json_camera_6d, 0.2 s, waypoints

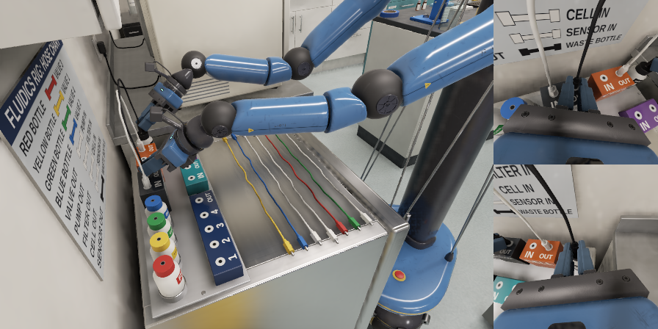R -294 -115 826, -65 76 -2, -58 -48 65, 13. L -233 5 684, -80 43 42, 11 -58 80, 13. Base. Camera 517, -7 -79 -62
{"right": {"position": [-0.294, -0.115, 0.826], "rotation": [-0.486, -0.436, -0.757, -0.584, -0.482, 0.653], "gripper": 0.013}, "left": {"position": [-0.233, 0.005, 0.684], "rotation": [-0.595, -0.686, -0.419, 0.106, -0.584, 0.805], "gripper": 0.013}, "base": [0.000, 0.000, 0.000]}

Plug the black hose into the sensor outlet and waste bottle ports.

{"right": {"position": [-0.293, -0.103, 0.836], "rotation": [-0.503, -0.419, -0.756, -0.586, -0.478, 0.655], "gripper": 0.000}, "left": {"position": [-0.232, 0.018, 0.694], "rotation": [-0.612, -0.676, -0.411, 0.108, -0.586, 0.803], "gripper": 0.000}, "base": [0.000, 0.000, 0.000]}
